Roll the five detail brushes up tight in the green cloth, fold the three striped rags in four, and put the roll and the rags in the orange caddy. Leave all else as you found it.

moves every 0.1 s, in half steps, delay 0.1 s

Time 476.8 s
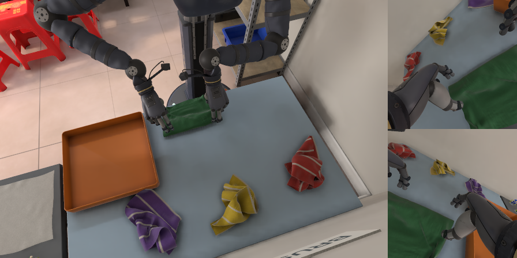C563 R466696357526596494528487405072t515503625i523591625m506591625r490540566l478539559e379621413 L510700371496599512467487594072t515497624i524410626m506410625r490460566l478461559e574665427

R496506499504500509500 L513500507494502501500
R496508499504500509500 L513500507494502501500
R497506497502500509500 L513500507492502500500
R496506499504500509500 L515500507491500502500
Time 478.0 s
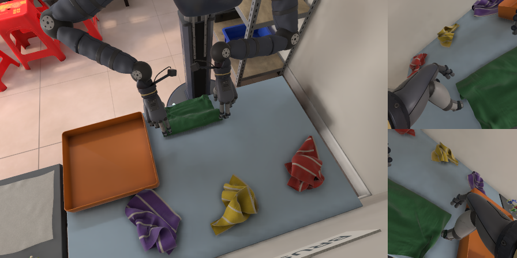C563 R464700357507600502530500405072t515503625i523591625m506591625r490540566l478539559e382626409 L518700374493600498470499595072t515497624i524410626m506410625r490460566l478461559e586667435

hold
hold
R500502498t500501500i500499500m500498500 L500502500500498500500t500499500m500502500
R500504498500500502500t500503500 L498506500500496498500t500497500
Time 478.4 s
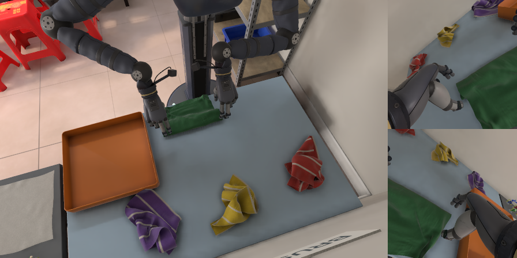C563 R464700356507600502530500405072t515503625i523591625m506591625r490540566l478539559e382626409 L518700374493600498470500596072t515497624i524410626m506410625r490460566l478461559e586666435

R500510498t500507500i500497500m500496500r500501498l501500499 L497512497501494496500t500492500i500503500m500504500r500500498l501500498
R499514496499500504500t500502500i500499500m500499500r500501500l501500501 L497516495501492496500t500498500i500499500m500501500r500500499l501500500e489500493
R499518496t500506500i500496500m500497500r500500499l501500499 L497518495500492498500t500501500i500501500r500500501
R501518496499502504500t500497500i501500500m500501500r500500501l500500501 L499516496500492498500m500499500r500500501l500500501
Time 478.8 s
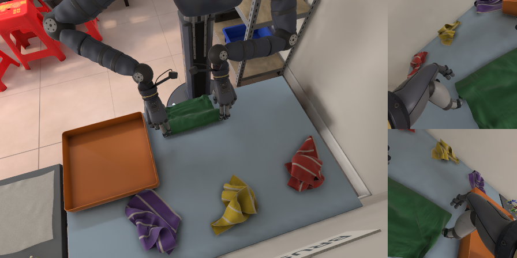C563 R463702356505600501530500405065t515508625i523589625m506588625r490541565l479539559e383628409 L518703373495600499466500594065t515492624i524411626m506413625r490460565l479461559e584667434

R500518498 L499518498500494498500
R500516498500500502500i500501500 L499518498500496498500
R500516498 L498518500
R500516498 L500516500
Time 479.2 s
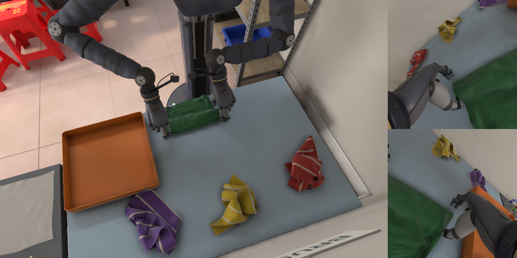C563 R463706355503600501530500404068t515505625i524588625m506588625r490540566l479539559e384632410 L518706373497600499462500593068t515494624i524411626m506412625r490460566l479461559e581668434

R500518500 L500516500
R500518502 L501518502
R500514502 L500516502
R500510500 L500512500
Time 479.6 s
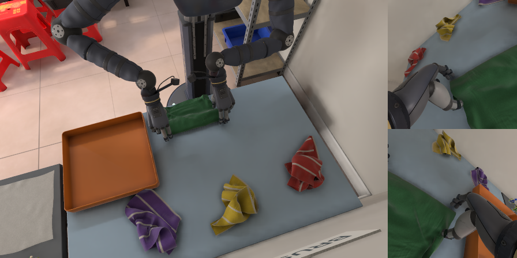C563 R463710355503600501530500404068t515505625i524588625m506588625r490540566l479539560e385634410 L518710373497600499462500593068t515494624i524411626m506412625r490460566l479461559e581668435

R500506500
R500504500 L500502500
hold
hold
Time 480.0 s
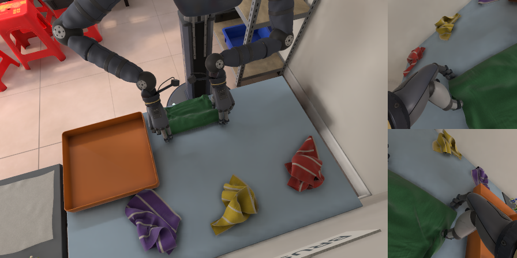C563 R463711355503600501530500404068t515505625i524588625m506588625r490540566l479539560e386635411 L517711373497600499462500593068t515494624i524411626m506412625r490460566l479461559e581668436

hold
L502502500
R500502500
R502504500 L500504500
R502504500 L500504500
R500504500t500504500i500495500m500495500 L500504500t500495500i500504500m500505501
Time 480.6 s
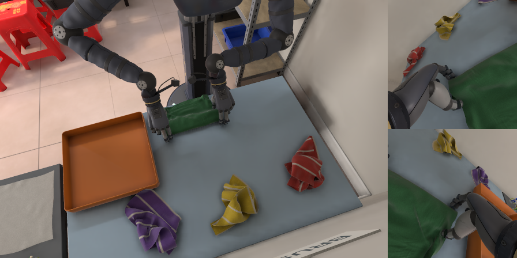C563 R463712355503600501530500404068t515505625i524588625m506588625r490540566l479539560e386635411 L518712373497600499462500593068t515494624i524411626m506412625r490460566l479461559e581668436

hold
Rt500504500i500495500
Rt500504500i500495500m500495500 Lt500496500i500504500m500505500
Rt500504500i500495500m500495500 Lt500496500i500504500m500505500
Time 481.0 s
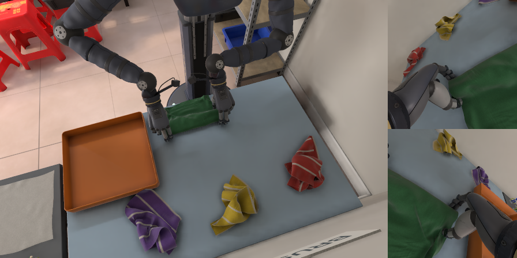C563 R464712355503600501530500404061t515508625i524584625m506584625r490540566l479539560e386636411 L518712372497600498462501593061t515490624i524415626m506415626r490460566l479461559e581668436

Rt500504500i500495500 Lt500496500i500504500m500505500
Rt500504500i500495500m500495500 Lt500496500i500505500m500505500
Rt500505500i500495500m500495500 L500506502t500496500i500505500m500505500
R500504500i500495500 Lt500496500i500505500m500505500
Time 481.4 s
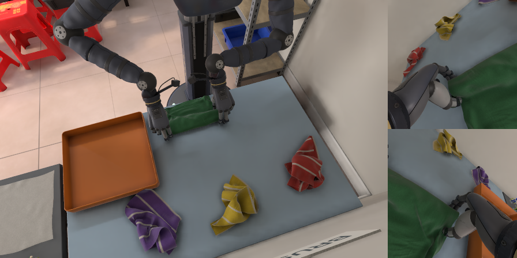C563 R464712355503600501530500404053t515511624i523578625m506580625r490540566l479539560e386636411 L518712373497600498462500593053t515487624i524420626m506418625r490460566l479461559e581668436

Rt500505500i500495500m500496500 Lt500496500i500506500m500505500
Rt500505500i500495500m500496500 Lt500496500i500506500m500505500
Rt500505500i500495500m500496500 L500504500t500496500i500506500m500505500
Rt500505500i500495500m500496501 Lt500496500i500506500m500505500
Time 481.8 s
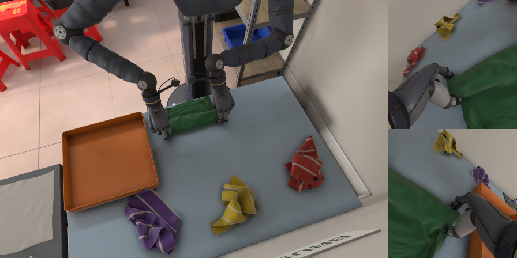C563 R464712355503600501530500404043t515514624i524571625m506574625r490540566l479539560e386636411 L518712373497600498462500593044t515484624i524427626m506423625r490460566l479461559e581668436

R499506498t500505500i500495500m500496501 Lt500495500i500506500m500505500
Rt500505500i500494500m500496500 L502506500t500495500i500506500m500505500
Rt500506500i500494500m500495500 Lt500495500i500507500m500505500
R500504502t500506500i500494500m500495500 Lt500495500i500507500m500505501
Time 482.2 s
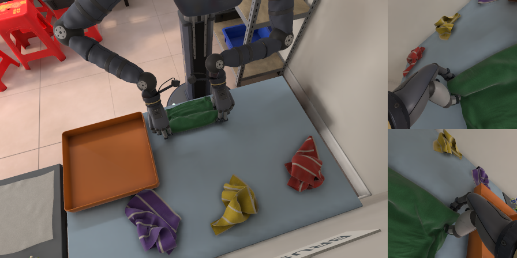C563 R464712355503600501530500405034t515518625i524566626m506570625r490540566l479539560e386636411 L517712373496600499462500593034t515480625i524434626m506429625r490460566l479461559e581668436

Rt500506500i500494500m500495500 Lt500494499i500507499m500505500
Rt500506500i500494500m500495500 Lt500494500i500508499m500505500
R499506498t500506500i500493500m500495500 Lt500494500i500507500m500505500
Rt500507499i500493499m500495500 Lm500505500
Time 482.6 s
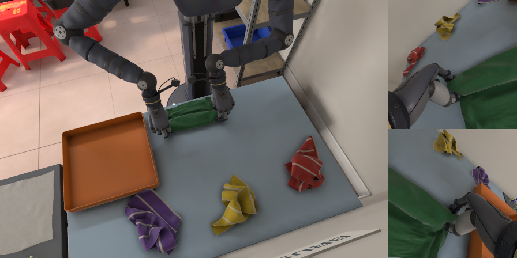C563 R464712355503600501530500404024t515523625i524559626m506563625r490540566l479539560e386636411 L518712373496600499462500593022t515475624i524441625m506435625r490460566l479461559e581668436

Rt500507500i500492499m500495500 Lt500494500i499506500m500505500
Rt500507500i500492499m500495500 Lt500494500i499508499m500505500
Rm500495500 Lt500493500i499508498m500505500
R500506500t500502499i499494498m500495500 Lt500495499m500505500
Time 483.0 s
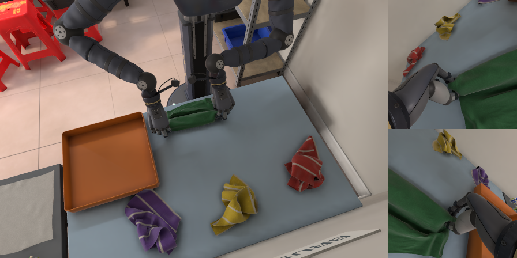C563 R464712355503600501530500404013t515527625i525553626m506557625r490540566l479539560e386636411 L518712373496600499462500593012t515472625i524446627m506441625r490460566l479461559e581668436

R500506500m500495500 Lt500498499m500505500
Rm500495500 Lt500498499i500501500m500505500
Rm500495500 Lm500505500
Rt499502500m500497500 Lm500505500
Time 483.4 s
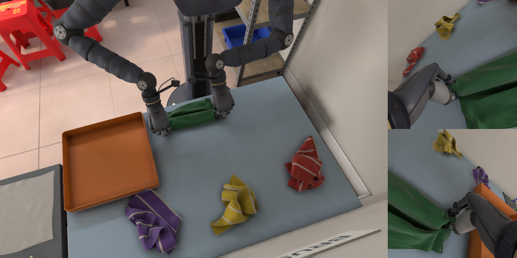C563 R463712355503600501530500404006t516528624i524548625m506551625r490540566l479539560e386636411 L517712373496600499462500593006t515471625i523453625m506448625r490460566l479461559e581668436

Rt500508499i499499500m500499499l500500499 Lt500495500m500500499
R500506500t501514497i498496499m500497498r500500497l500500497 Lt501489498i499504499m500502499r500500499l500500499
Rt501519495i497493497m500495496 Lt501483495i498507497m500504497r500500497l501500497
Ri498492497m499494497r500500497l501500497 Lt502480494i497510496m500507497
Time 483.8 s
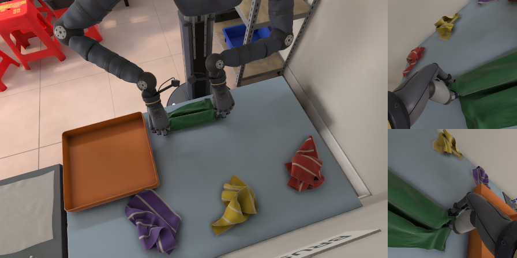C563 R464712355503600501530500404001t516532624i524549625m506548624r490540565l479539558e386636411 L517712373496600499462500593004t515470625i524451625m506451625r490460566l479461559e581668436

Rr500500497l501501498 Lr500500497
Rl501501498 L500508500m499504498r500500497l501500497
Rt500515495i497492497m500495498r500500497l500500498 L500506500t502482494m499504498
R500506500t500516495r500500497l500500498 Li496507497r500500497
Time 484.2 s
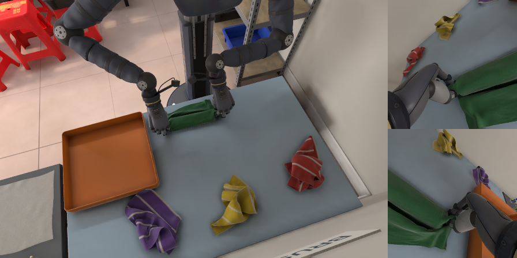C563 R463712355503600501529500404000t517534624i524548625m505545623r490540561l479540555e386636411 L518712373496600499462500592000t515467624i525453625m507454623r490460562l479461556e581668436

Ri497492496l500500498 Lr500500497l500500498
Rr500501497l500501498
Ri497491496l500501498 Li497508497r500499497l500499498
L502506499
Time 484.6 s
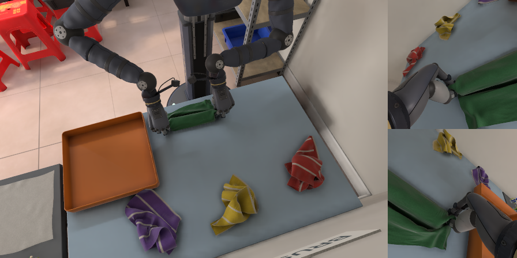C563 R463712355503600501529500404000t517534624i524548625m506545624r490540558l479540553e386636411 L517712373496600499462500593000t514466624i523453625m506455623r490460559l479461553e581668436

Rr499501499l500501499 L502508499l500499499
Lr500499499l500499499
R500506498r499501499
Rr500502499 L502506499r499499499l500499499
Lr499499499
Lr499498499l500499500
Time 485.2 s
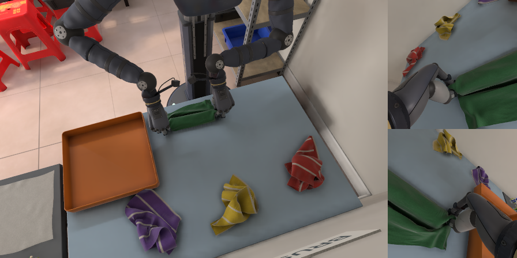C563 R464712355503600501529500404000t517534624i524548625m506545624r490543556l478542551e386636411 L517712373496600499462500593000t514466624i523453625m506454623r490459556l478459551e581668436

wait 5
R500504498
hold
R500506498
L502506499
hold
hold
hold
R500504498
hold
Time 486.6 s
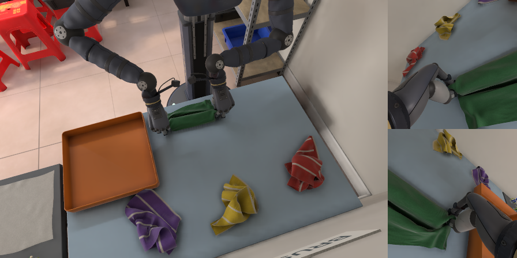C563 R464712355503600501530500404000t517534624i524548625m506545624r490543556l478542551e386636411 L517712373496600499462500593000t514466624i523453625m506454623r490457556l478458551e581668436

hold
R500506498
hold
hold
R500504500
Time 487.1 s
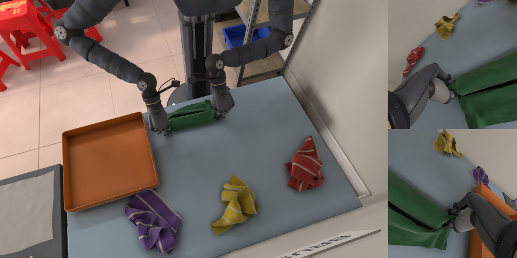C563 R464712355503600501530500404000t517534624i524548625m506545624r490543556l478542551e386636411 L517712373496600499462500593000t514466624i523453625m506454623r490457556l478458551e581668436

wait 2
R500502498 L502502499
R500498498 L502500499
R500496498 L502498499
R500492500 L502494499
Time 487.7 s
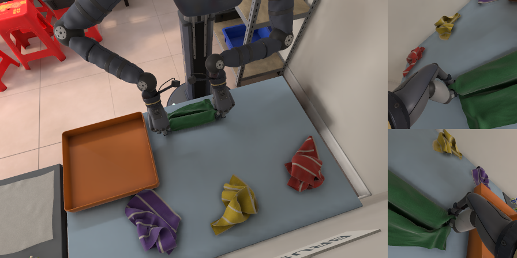C563 R464712355503600501530500404000t517534624i524548625m506545624r490543556l478542551e386636411 L518712372496600499462500593000t514466624i523453625m506454623r490457556l478458551e581668436

R500490500 L502490499
R498490500 L502490499
R500490498 L500490498
R500490498 L500490498
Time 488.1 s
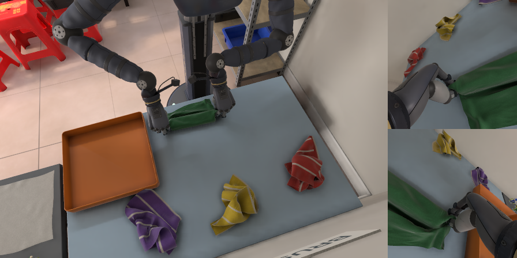C563 R463710354503600501529500404000t517535624i524548625m506545624r490543556l478542551e386635410 L518710372497600499462500593000t514466624i524452625m506454623r490457556l478458551e581668436

R500490498 L500490500
R500490500 L500490500500498498500
R500490500 L502490500
R498492500 L500492498
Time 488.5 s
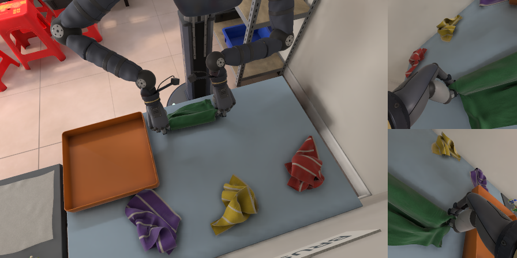C563 R464708354503600501530500404000t517535624i524548625m506545624r490543556l478542551e385634410 L518708372497600499462500592000t514465624i524452625m506454623r490457556l478458551e581668435

R500494500 L500494500
R500496500 L500496500
R500496500
hold
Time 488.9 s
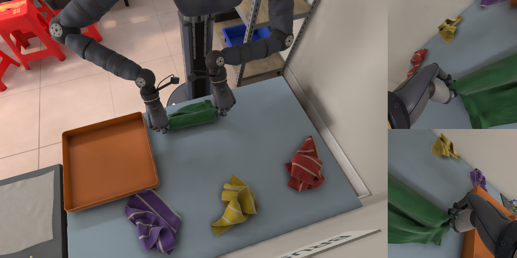C563 R463707354503600501530500404000t517535624i524548625m506545624r490543556l478542551e385633410 L518707372498600499461500592000t514465624i524452625m506454623r490457556l478458551e580668435

hold
hold
R502498499 L500496500
R502496499 L500494500
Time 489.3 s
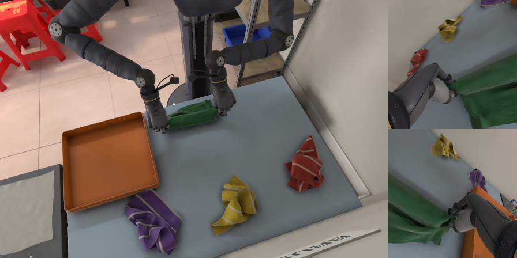C563 R463706354503600501530500404000t517535624i524548625m506545624r490543556l478542551e385632410 L518707372498600499461500592000t514465624i524452625m506454623r490457556l478458551e580668435

R501490496 L500490498
R501486494 L501486496
R504482493 L501480494500502502500
R504478493 L502476492
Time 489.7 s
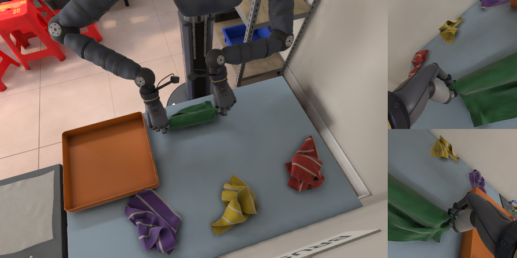C563 R464704353503600501530500404000t517535624i524548625m506545624r490543556l478542551e385632409 L518704371497600499461500592000t514465624i524452625m506454623r490457556l478458551e580668434

R504474491 L504474491
R504474491 L504474491
R503476488 L502476490
R503478486 L503478488e504492482
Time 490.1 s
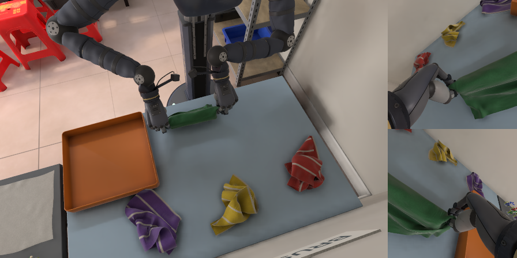C563 R465699351503600501530500404000t517535624i524548625m506545624r490543556l478542551e384630407 L519699369497600499462500593000t514465624i524452625m506454623r490457556l478458551e581667432

R506478485 L505478487
R506478483 L506478485
R506480483 L504478484
R506480483 L506480485
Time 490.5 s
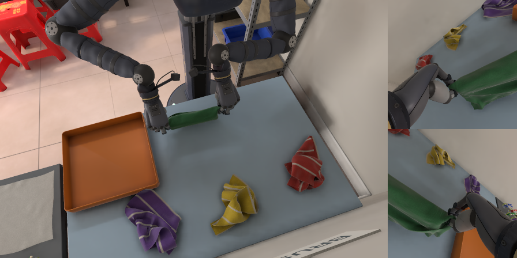C563 R466694347503600501530500404000t517535624i524548625m506545624r490543556l478542551e385630405 L520694366497600499462500593000t514465624i524452625m506454623r490457556l478458551e581665429

R506480483 L506482485
R506482483 L506482485
R505486487 L505484487
R505488489 L502488490
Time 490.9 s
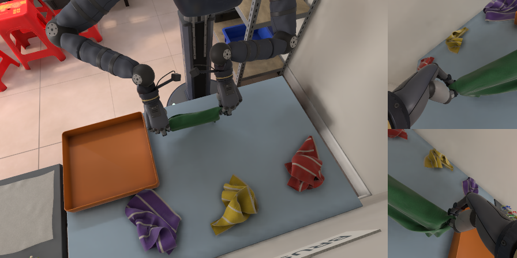C563 R467690344503600501530500404000t517535624i524548625m506545624r490543556l478542551e386630403 L521690363497600499462500593000t514465624i524452625m506454623r490457556l478458551e581664426

R502492492 L501492494
R501494496 L501494496
hold
hold
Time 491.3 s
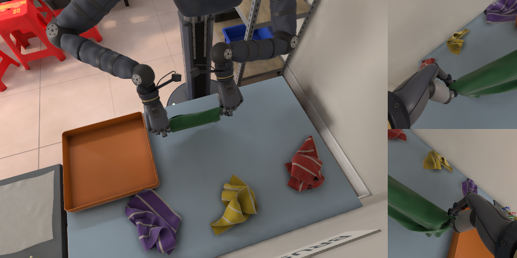C563 R467689342503600501530500404000t517535624i524548625m506545624r490543556l478542551e387630402 L521688361497600499462500593000t514465624i524452625m506454623r490457556l478458551e581663425

hold
hold
hold
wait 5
R500500498498500500500 L502500499498500500500
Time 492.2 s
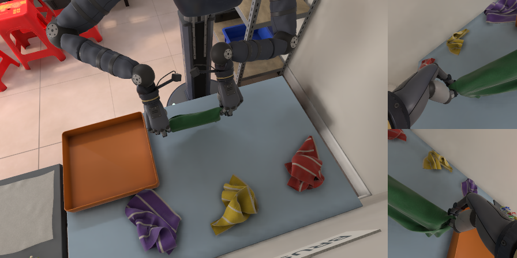C563 R467689342503600501530500404000t517535624i524548625m506545624r490543556l478542551e387630402 L521688361497600499462500593000t514465624i524452625m506454623r490457556l478458551e581663425

R501500496495500497500 L503500497494500499500
R501500494491500496500 L501500496490500498500
R502500492488500497500 L501500494488500497500
R504500491484500496500 L504502491484500496500
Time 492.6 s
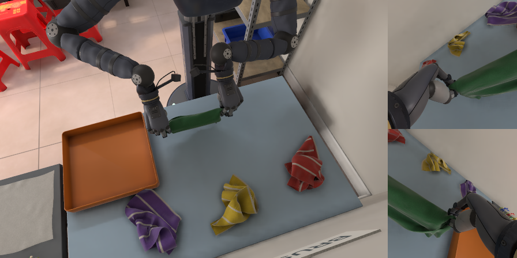C563 R468689341505600496529495405000t517535624i524548625m506545624r490543556l478542551e386630403 L521689360498600494462505592000t514465624i524452625m506454623r490457556l478458551e581663425

R505502489481500494500 L505502487481500494500
R505502487479500493500 L505502487479500493500
R505502487477502493500 L505502487479500493500e510496500
R505502487477502493500 L505504487477498493500
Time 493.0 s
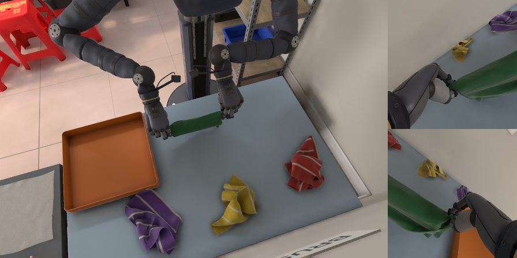C563 R469689338509598482529480406000t517535624i524548625m506545624r490543556l478542551e386632406 L523689357502598480463520591000t514465624i524452625m506454623r490457556l478458551e583663426

R506502485477500493500 L506504485477498495500
R506504485479500493500e506520520 L505504487479500495500
R504504484479502493500e508522520 L505504487479500493500
R505506489479500493500 L505506487479498493500
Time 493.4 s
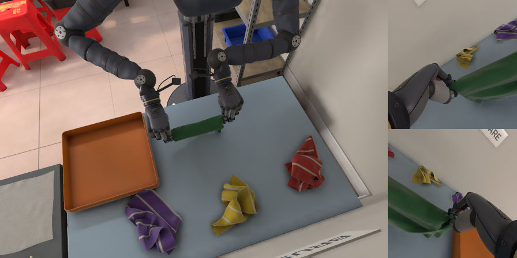C563 R470690334514593466527464411000t517535624i524548625m506545624r490543556l478542551e387637410 L524689353507593464463536586000t514465624i524452625m506454623r490457556l478458551e584663427

R502508490481500494500 L502508490481500494500
R502512492485502494500 L501512494485500494500
R501518496488502497500 L500518498488500497500
R500524502490500498500 L500524502492500498500
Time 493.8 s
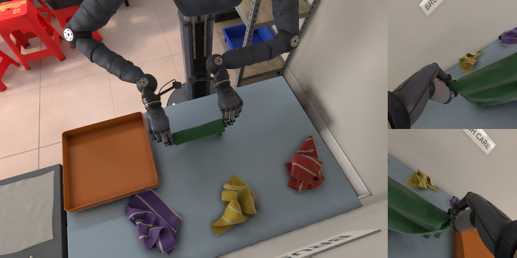C563 R471692331518587455524451416000t517535624i524548625m506545624r490543556l478542551e389643416 L525692351512587452465548580000t514465624i524452625m506454623r490457556l478458551e584664428

R498528508494500499500 L499528506494500499500
R497526512496500499500 L497526512e497506505
R496524516496500499500 L496524516498500500500e497506505
R494522519 L496522518e496506509
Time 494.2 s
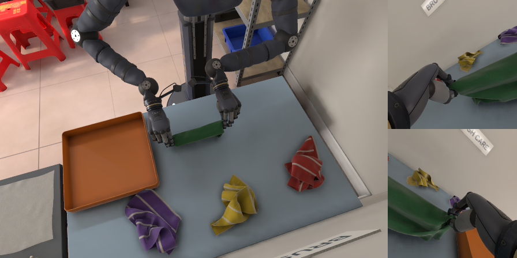C563 R470697333519585451524447418000t517535624i524548625m506545624r490543556l478542551e392648422 L524697352512585449465552578000t514465624i524452625m506454624r490457556l478458551e584665430

R493520521 L493520521498500500500e495508513
R493518523 L492516525e495508513
R492516527 L492516527502500500500e495508513
R492512527502500500500 L492512527e497506514
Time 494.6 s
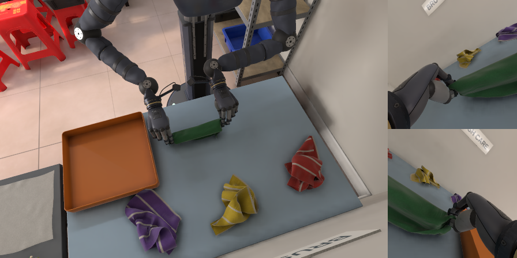C563 R469702338519585450524447419000t517535624i524548625m506545624r490543556l478542551e392650427 L523702357513585448465553578000t514465624i524452625m506454624r490457556l478458551e583667433

R492508527 L491510529502500500500e497506514
R491506529504500501500 L491508531504500501500
R491506531506500501500 L491506529506500501500
R491504529506500501500 L491504529506500501500
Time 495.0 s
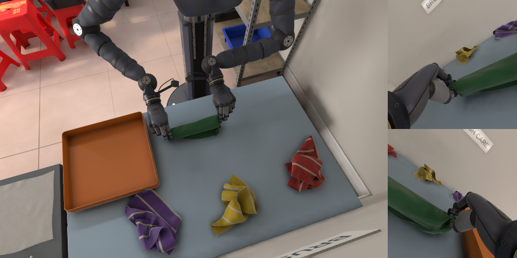C563 R467704344518586452524449417000t517535624i524548625m506545624r490543556l478542551e391648432 L521704363512586450465550579000t514465624i524452625m506454624r490457556l478458551e582668436

R492504527503500503500 L492504527506500501500
R493504521503500503500e489486504 L493504523
R494502517504500501500e490488498 L496502518502500500500
R497502512 L497502512502500500500
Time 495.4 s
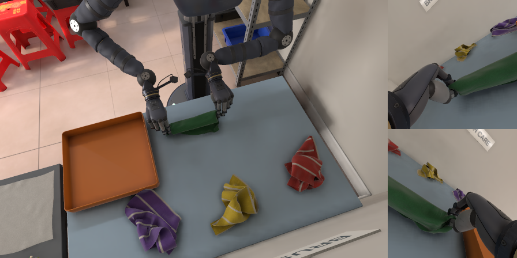C563 R465705349517588455525452416000t517535624i524548625m506545624r490543556l478542551e389645434 L519705369511588453465548580000t514465624i524452625m506454624r490457556l478458551e581669439

R498502508 L498502508502500500500
hold
hold
hold
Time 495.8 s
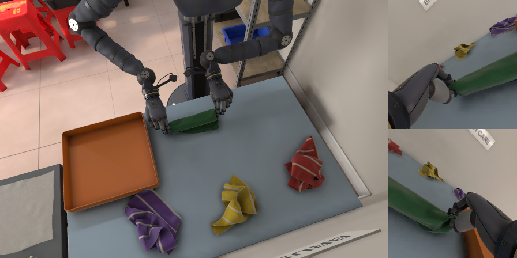C563 R465705351517588456524453415000t517535624i524548625m506545624r490543556l478542551e388645435 L519705370511588454464547581000t514465624i524452625m506454624r490457556l478458551e581670440

hold
R500500502502500500500 L500500502502500500500
R499502506504500501500 L497500503
R498504510506498501500 L496504509503500503500
R495506513505498503500 L495506513505500503500
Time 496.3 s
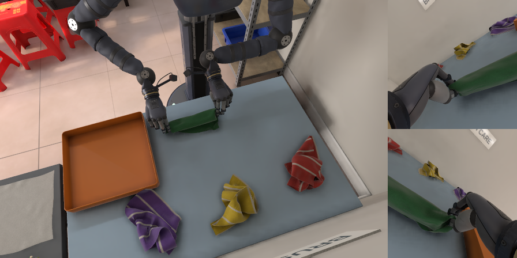C563 R464705352517589457525454415000t517535624i524548625m506545624r490543556l478542551e387644434 L518705371511589455464546581000t514465624i524452625m506454624r490457556l478458551e581670440

R494508515507500504500 L496508516509500504500
R496510518510500502500 L494508517510500502500e500500502
R496510518512500503500 L494508517510500502500
R494510519511500505500 L494508517511500505500
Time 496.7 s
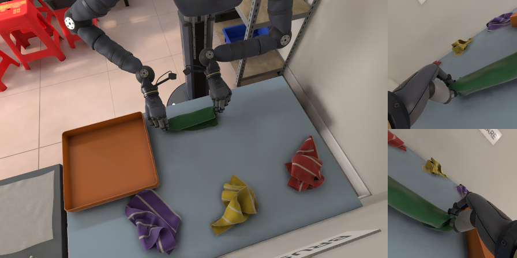C563 R463707355515592463526460412000t517535624i524548625m506545624r490543556l478542551e386642433 L517707374509592461463540584000t514465624i524452625m506454624r490457556l478458551e581670441

R494508517511498505500 L494510519513500505500
R494508519513498505500 L494508519514500503500
R496508518514500503500 L494506519514502503500
R494508517514500503500 L496506518511502505500
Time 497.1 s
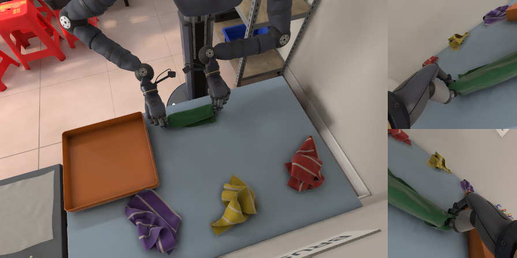C563 R462709359512595472528469409000t517535624i524548625m506545624r490543556l478542551e384638430 L515709379506595470462530588000t514465624i524452625m506454624r490457556l478458551e580671442

R494506519511500505500 L496506519509500504500
R493504521509500504500 L494506519510500502500
R496504519508500502500 L494504517508500502500
R495504513506500501500 L497502514506500501500
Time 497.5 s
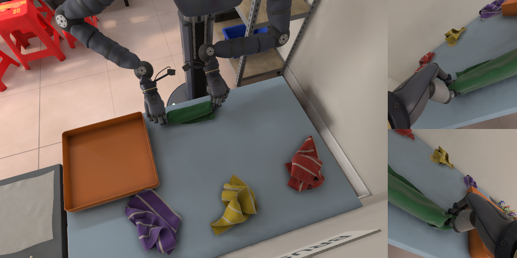C563 R461710364510597479528477407000t517535624i524548625m506545624r490543556l478542551e382636428 L514710383503597477462523590000t514465624i524452625m506454624r490457556l478458551e580672444

R496502507 L498502510
R499502506 L499502506502500500500
hold
hold
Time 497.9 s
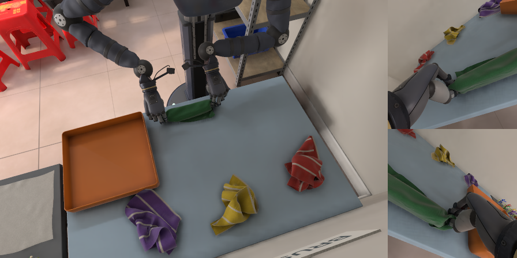C563 R460711366510598481529479406000t517535624i524548625m506545624r490543556l478542551e381634428 L514711385503598479462520590000t514465624i524452625m506454624r490457556l478458551e579672445

hold
hold
hold
hold
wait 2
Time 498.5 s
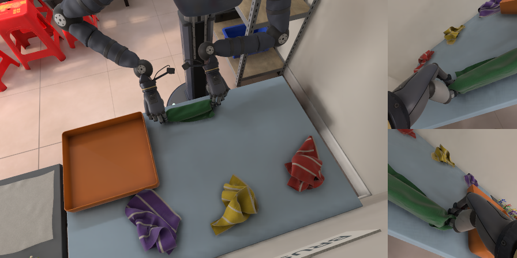C563 R460711366510598481528479406000t517535624i524548625m506545624r490543556l478542551e382634428 L514711385503598479462520590000t514465624i524452625m506454624r490457556l478458551e579672445

hold
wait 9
Rt499512496i498494498m500499499r500499501l500500501 Lt502487496i498505498m499501499r500500501
Rt499502499i500505501m501510501r500500503l501498503 Lt501497499i500494501m500490501r500500503l501502503
Rt498492500i501515501m500517501r500498505l501499505 Lt501508500i501483501m500480502r500502507l500501505
